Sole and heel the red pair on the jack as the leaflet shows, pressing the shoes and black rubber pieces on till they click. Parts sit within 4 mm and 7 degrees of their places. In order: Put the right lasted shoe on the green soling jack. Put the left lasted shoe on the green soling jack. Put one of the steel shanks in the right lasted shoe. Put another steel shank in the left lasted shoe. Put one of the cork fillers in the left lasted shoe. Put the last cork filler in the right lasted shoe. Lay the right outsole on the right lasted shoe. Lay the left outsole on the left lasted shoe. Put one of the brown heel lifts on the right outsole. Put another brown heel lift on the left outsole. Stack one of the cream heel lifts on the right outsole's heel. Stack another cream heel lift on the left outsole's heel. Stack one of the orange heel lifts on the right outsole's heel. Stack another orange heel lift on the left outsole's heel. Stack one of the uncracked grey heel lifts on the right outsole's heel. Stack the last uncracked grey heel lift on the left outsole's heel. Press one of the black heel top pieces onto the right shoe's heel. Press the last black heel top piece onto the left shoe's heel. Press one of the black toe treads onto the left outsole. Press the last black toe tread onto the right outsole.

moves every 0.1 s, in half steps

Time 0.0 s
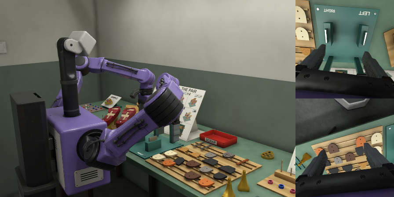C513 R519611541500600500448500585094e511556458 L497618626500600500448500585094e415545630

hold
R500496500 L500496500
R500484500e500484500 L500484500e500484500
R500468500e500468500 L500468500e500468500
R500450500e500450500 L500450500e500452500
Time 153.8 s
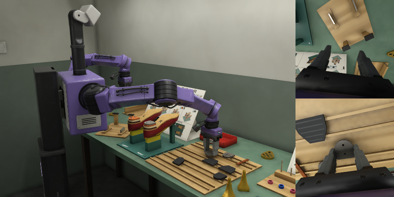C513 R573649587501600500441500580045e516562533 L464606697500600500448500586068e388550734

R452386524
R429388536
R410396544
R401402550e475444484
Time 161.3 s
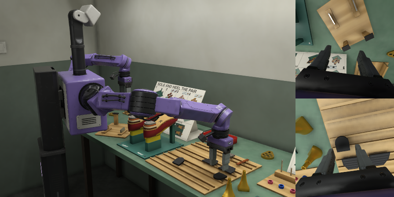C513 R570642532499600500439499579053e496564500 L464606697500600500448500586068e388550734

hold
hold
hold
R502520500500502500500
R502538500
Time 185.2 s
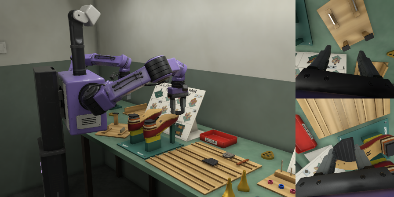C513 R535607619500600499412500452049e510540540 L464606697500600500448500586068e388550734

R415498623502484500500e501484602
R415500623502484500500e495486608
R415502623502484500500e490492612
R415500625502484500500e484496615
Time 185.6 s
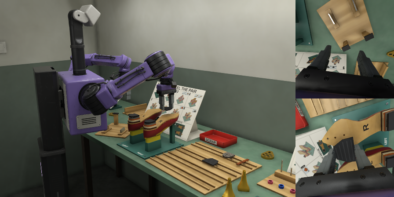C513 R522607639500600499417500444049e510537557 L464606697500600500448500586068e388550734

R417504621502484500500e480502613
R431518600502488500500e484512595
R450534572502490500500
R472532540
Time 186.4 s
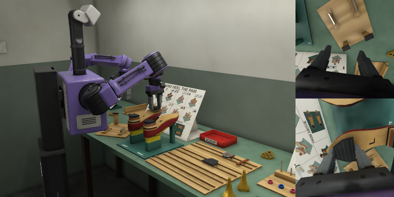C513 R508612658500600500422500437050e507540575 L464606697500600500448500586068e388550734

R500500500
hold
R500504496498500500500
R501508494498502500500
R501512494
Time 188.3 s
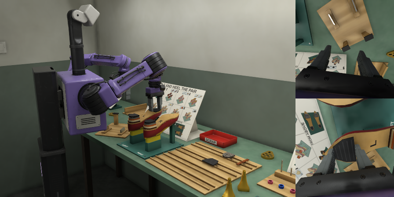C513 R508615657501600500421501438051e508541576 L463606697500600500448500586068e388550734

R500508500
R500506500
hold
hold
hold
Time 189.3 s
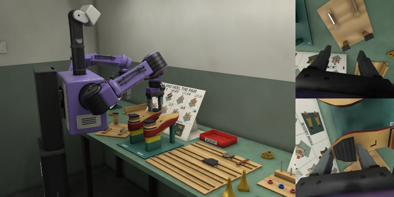C513 R508615657501600499421500438062e507540576 L464606697500600500448500586068e388550734

R500494498
R502474498e499494492
R507450493500500500505e497484484
R523440466e502480458
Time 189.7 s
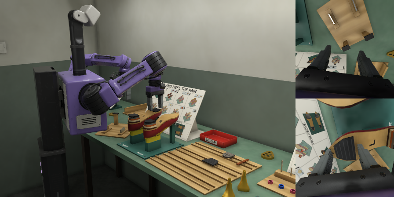C513 R509612657501600499421500438067e507539575 L464606697500600500448500586068e388550734

R542444435e508478430
R560466405e518490405
R574488390
R578504382
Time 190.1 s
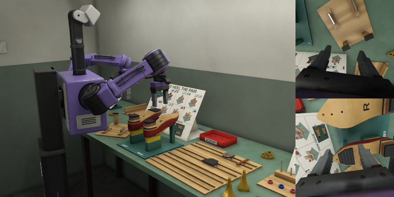C513 R516605645501600499421500438067e509537563 L463606697500600500448500586068e388550734

R579512380500502500500
R579514380e511524391
R579516380e507530394
R579524380500502502500e505536400
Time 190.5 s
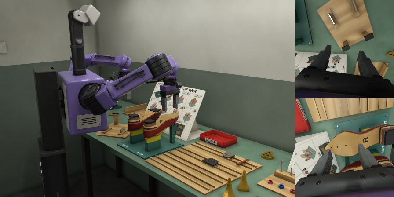C513 R529607627501600500421501439067e511540545 L463606697500600500448500586068e388550734

R579532380e498538405
R576540384e497544413
R574550386498502500500
R572558390
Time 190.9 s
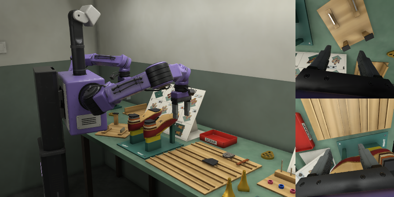C513 R541612608500600500420500439067e511546531 L463606697500600500448500586068e388550734

R572564392
R572568392
R569570394500502500500e489552443
R569572394
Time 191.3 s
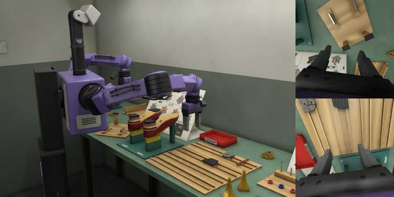C513 R552622592500600500420500440067e509553521 L463606697500600500448500586068e388550734

R567574395
R567576397
R565578401
R558572413498502500500
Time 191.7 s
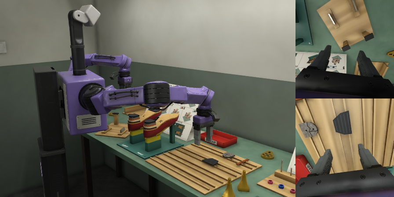C513 R563634576499600500420499440067e508560515 L463606697500600500448500586068e388550734

R546560428
R530540452
hold
R507508491500500498500
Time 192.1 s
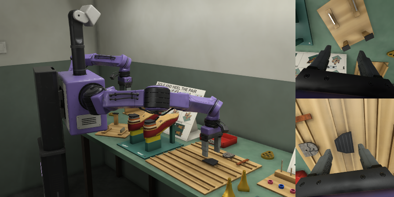C513 R569642566499600499419499441067e508564514 L464606697500600500448500586068e388550734

hold
R500500500
hold
R500502500
R500518500
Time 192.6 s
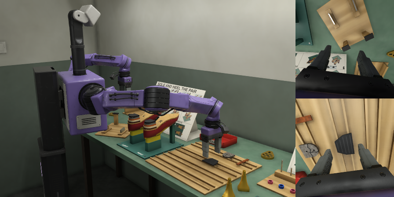C513 R569643566500600500419500441067e508564514 L463606697500600500448500586068e388550734

R500536500500498500500e504518502
R500548500
R500548500
R500534500
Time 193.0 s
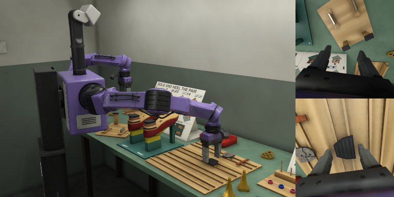C513 R569649566500600500420499440067e509566515 L464606697500600500448500586068e388550734

R500520500502500500460
R500508500502500498460
R500502500500500500460
R500502500500500500490
R500502500500502500490
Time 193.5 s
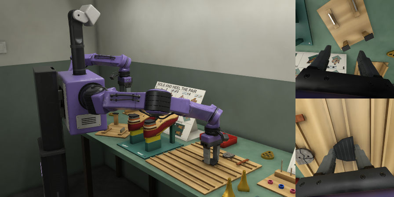C513 R569651566500600500420500440049e509567515 L463606697500600500448500586068e388550734

R500502500500514500490
R500502500500528500500
R500502500500550500500
R500500500500564500500
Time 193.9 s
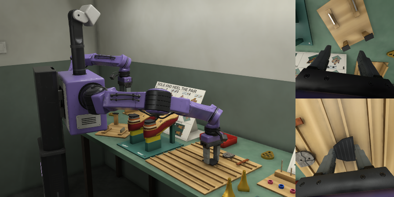C513 R569651566500600500414500449049e509567515 L463606697500600500448500586068e388550734

R500500500500568500500
R500496500500560500500
R500470500500538500500e496490496
R498440504e491484489
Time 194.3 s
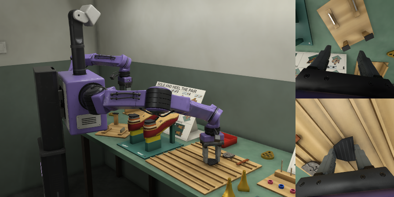C513 R569650566500600500402500480049e509565516 L464606697500600500448500586068e388550734

R486410521500504500500e489474489
R474392542500494500500e490464495
R456392570500484500500e497460508
R444402594500478500500
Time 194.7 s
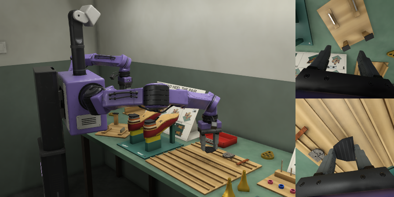C513 R566635571500600500402500480049e507560514 L464606697500600500448500586068e388550734

R435412607500476502500
R430418612500474502500
R430420612500474502500
R428422612500474500500e511456553
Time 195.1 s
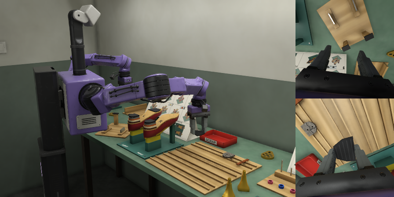C513 R556622588500600500406500467049e509553520 L464606697500600500448500586068e388550734

R428424614500474500500e511456559
R426430616500472500500e512458567
R425440620500472500500e511460577
R423454624500472500500e511464585
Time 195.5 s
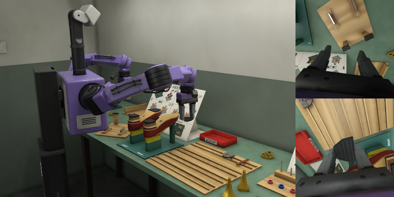C513 R545610606500600500412500453049e510546530 L464606697500600500448500586068e388550734

R421472628500474500500e512472595
R421488626502474502500
R435514605502478502500
R451532578502482500500
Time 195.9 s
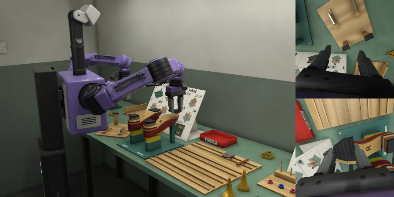C513 R533607625500600499419499441049e512542545 L463606697500600500448500586068e388550734

R472532546
hold
R495508508
hold
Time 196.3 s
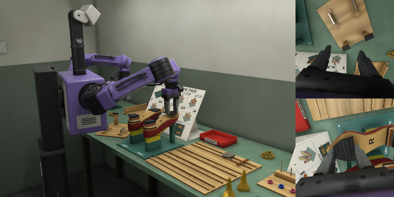C513 R529611631500600500422500438050e513543550 L464606697500600500448500586068e388550734

hold
hold
R500504498
R500508496
R500512496
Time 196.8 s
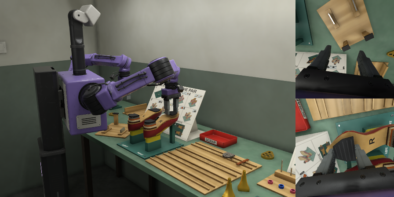C513 R529612631500600500422500438051e513543550 L463606697500600500448500586068e388550734

R500514498
R500516498
R500516500
hold
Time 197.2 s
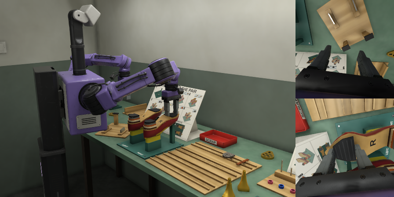C513 R529614631500600500422500438051e513544550 L463606697500600500448500586068e388550734

hold
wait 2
R500514500
R500522500
R500528500
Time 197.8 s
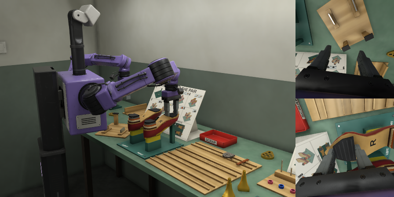C513 R529614631500600500422501438051e513544550 L463606697500600500448500586068e388550734

R500534498
R500536498498500502500
R500530500e508520503
R500520500e506516501
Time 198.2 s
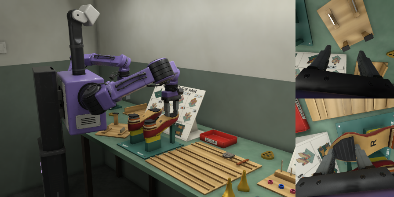C513 R529614631501600500422501438051e514544550 L463606697500600500448500586068e388550734

R500508500e502506500
R500506500
R500504500
hold
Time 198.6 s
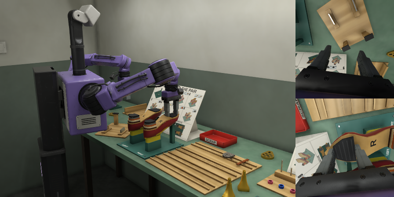C513 R529614631501600500422501438051e514545550 L463606697500600500448500586068e388550734

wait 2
R500502500
R500500500500500502511
hold
R500498500
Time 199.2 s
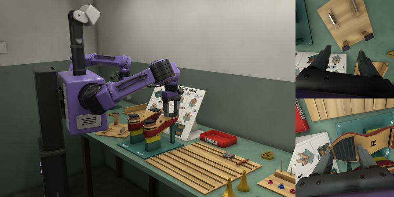C513 R529615631500600500422500438062e514545550 L463606697500600500448500586068e388550734

hold
R500494500
R500476498
R504456494498500500532
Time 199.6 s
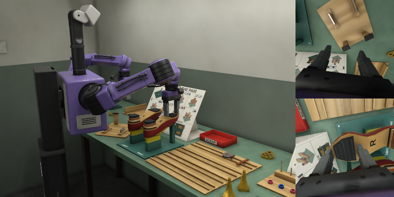C513 R529614631500600500422500438062e513544549 L463606697500600500448500586068e388550734

R518434477
R534426457
R554436432e491492445
R570454414e494506433
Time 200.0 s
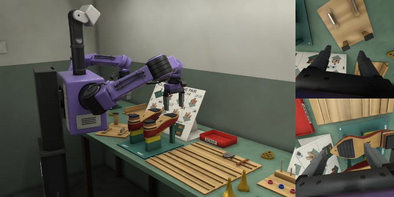C513 R533603626500600500422500438094e511540545 L463606697500600500448500586068e388550734

R578470404e494516429
R581476401e492516433
R581478399e491516439
R579478402500500500500
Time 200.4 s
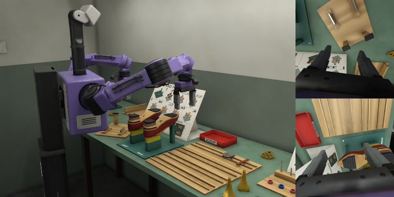C513 R546599611500600500422500438094e510543535 L464606697500600500448500586068e388550734

R570482412
R556486429
R536492453
hold
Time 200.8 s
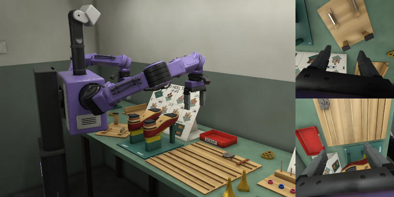C513 R556596598500600500422500438094e509544528 L464606697500600500448500586068e388550734

hold
R502498498
hold
hold
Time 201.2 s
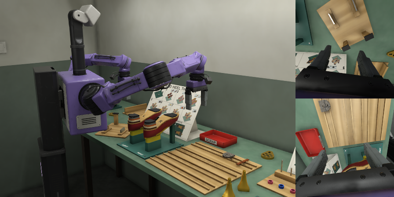C513 R556596597500600500422500438094e509544528 L463606697500600500448500586068e388550734

hold
hold
hold
hold
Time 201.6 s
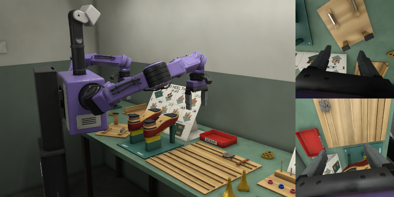C513 R556596597500600500422500438094e509544528 L463606697500600500448500586068e388550734

hold
hold
hold
hold
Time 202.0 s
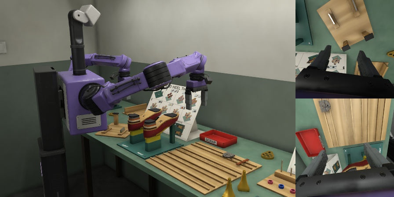C513 R556596597500600500422500438094e509544528 L463606697500600500448500586068e388550734

done
